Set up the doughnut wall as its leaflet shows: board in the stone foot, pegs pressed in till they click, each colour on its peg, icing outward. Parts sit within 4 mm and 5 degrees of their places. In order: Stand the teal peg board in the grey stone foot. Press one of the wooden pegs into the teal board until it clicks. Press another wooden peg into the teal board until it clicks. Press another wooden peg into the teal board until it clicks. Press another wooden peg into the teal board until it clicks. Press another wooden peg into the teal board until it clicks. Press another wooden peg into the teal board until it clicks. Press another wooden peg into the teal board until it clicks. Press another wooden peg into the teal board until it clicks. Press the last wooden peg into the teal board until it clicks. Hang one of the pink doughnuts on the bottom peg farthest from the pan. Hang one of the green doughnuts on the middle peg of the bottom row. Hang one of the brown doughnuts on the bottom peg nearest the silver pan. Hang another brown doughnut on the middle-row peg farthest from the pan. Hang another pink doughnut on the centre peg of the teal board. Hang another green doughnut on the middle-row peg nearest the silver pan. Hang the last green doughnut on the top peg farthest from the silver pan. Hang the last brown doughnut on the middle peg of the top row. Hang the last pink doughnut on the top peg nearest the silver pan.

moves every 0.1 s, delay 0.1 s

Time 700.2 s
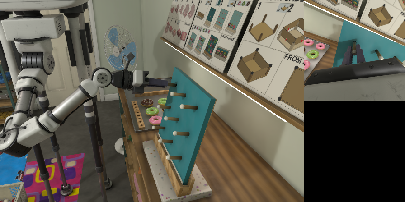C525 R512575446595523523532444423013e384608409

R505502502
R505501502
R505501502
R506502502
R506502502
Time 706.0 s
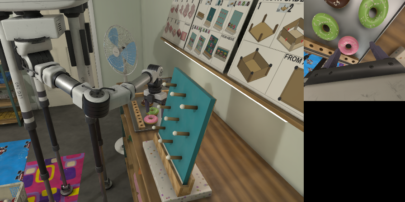C525 R502641507500600500579500439089e448587435

R488500504
R490500503501501501500
hold
R498500501500500500500
hold
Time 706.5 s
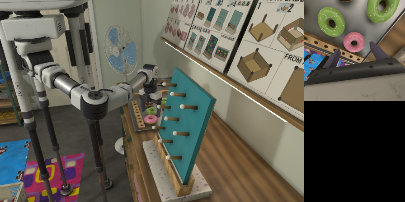C525 R497641509500600500578501438089e447588434

R500500500
R501501500500500500497
R500506500500500500496
R500511500500500500508
R500518500
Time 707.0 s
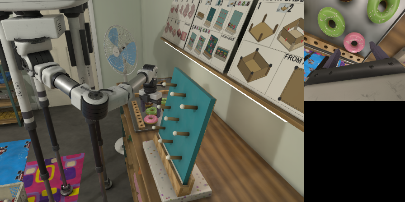C525 R496642509500600500579500438089e447589434

R500522500
R500520500
R500515500500500500497
R500508500
hold
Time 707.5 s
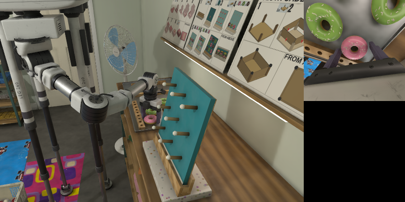C525 R497651509500600500578500438087e446593435

R500500500500500500497
hold
R500500500500500500497
hold
R500500500500500500497
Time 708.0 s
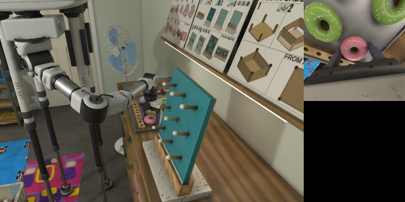C525 R497652509500600500578500438077e446593435

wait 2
R500499500
R500494500
R499487499
R497477497500500499500
R494467494501500497500e496489489
R490461485502500494500e486490478
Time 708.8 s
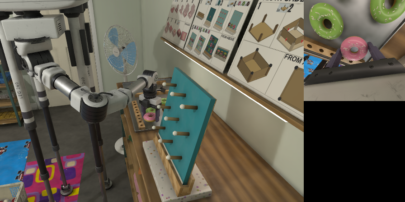C525 R496645509501600500579499438077e445589432

R486460474503500490500
R486464463504500486500
R488469454504500483500
R491474448505500482500
R495479446505500481500e427508461
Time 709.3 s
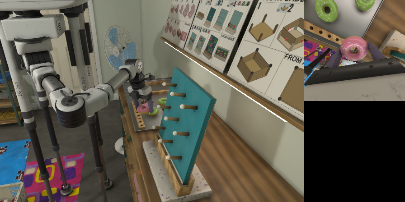C525 R489627493522597505577486438077e428585415

R498484444505499481500e420516470
R500487442505499481500
R502490440505500482500
R503492440504500482500
R505493440504500481500
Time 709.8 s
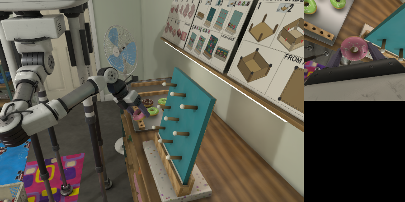C525 R487618459557581514568463436077e377595402

R507494440505500481500
R508496440505500481500
R509497440505500481500e464525520
R511498440505500481500e478526520
R514500440504500481500e491525518
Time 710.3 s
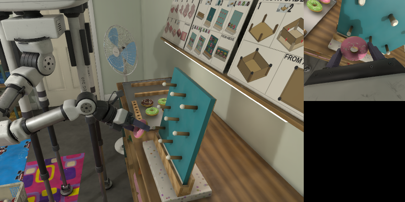C525 R489615429580557519554448433077e355605410

R518502443504500481500e506526515
R522504447504500483500e519528514
R527506459503500487500e530523510
R530508472502500490500e532515505
R524507486e524507501
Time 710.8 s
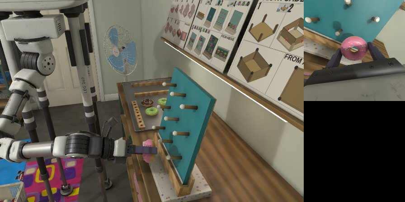C525 R499617400593528523536439429077e361618417

R514504496500500498500
R506500501
hold
hold
hold
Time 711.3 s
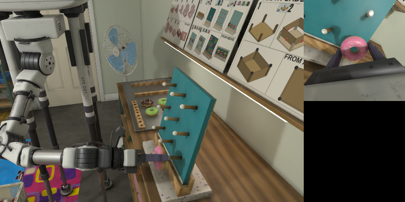C525 R506618396595523523532437429077e368620417

R502501501500501500500
R506502502
R512503504
R517504505
R521505507
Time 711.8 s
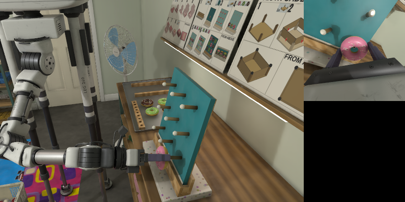C525 R509619396595523522532438429077e370620417

R523506506
R521506506
R517506505
R511505503
R506503502
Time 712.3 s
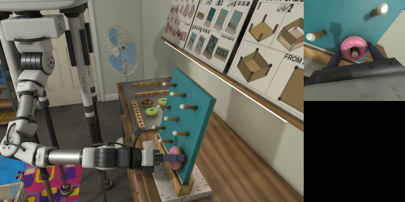C525 R520622399595523522532437429077e380619416

R502502500
hold
hold
R500500500
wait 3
R501500500500500500512
hold
hold
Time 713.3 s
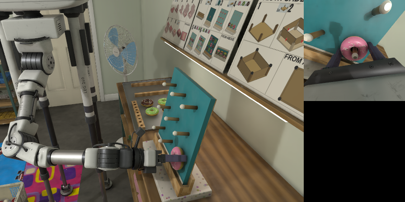C525 R521623399595523523532437429077e380619416

hold
hold
hold
hold
R496500499
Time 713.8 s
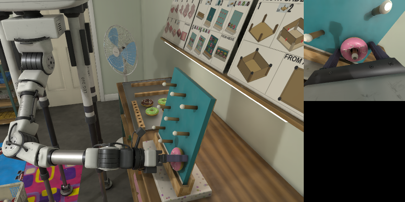C525 R521623399595523522532437429089e380619416

R492499499
R483496498
R473493499500500501500
R466491508499500503500
R464490521498500506500
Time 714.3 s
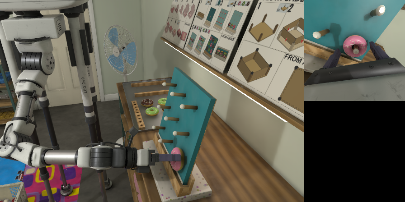C525 R514621399595523522532438429089e373620417

R468491537497500510500
R473493549497499514500e474475487
R479495557496499516500e488476487
R483497560496500517500e502480487
R486498562496500517500e515483486
